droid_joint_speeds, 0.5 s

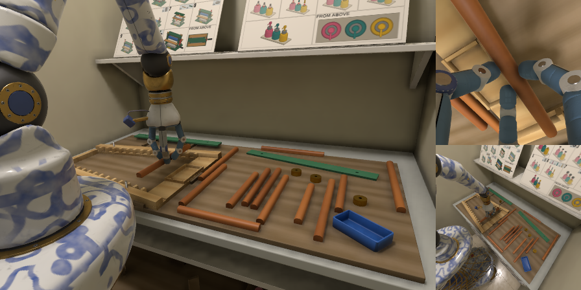R joints -2 29 7 118 -7 33 -15, 455 55 874, -1 0 -100, 87 49 -1, 21, tips 0 -18 146, 17 10 147, -15 8 146. Torso joints 539. Base. Camera -128 -398 1147, 84 43 -32, 44 -90 -5

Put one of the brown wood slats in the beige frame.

[-0.47, 0.23, -0.01, -0.27, -0.02, 0.04, 0.47, 0.96, 0.000, 0.000, 0.000, 0.000, 0.000, 0.000, 0.000, 0.000, 0.000, 0.000, 0.000, 0.000, 0.000]
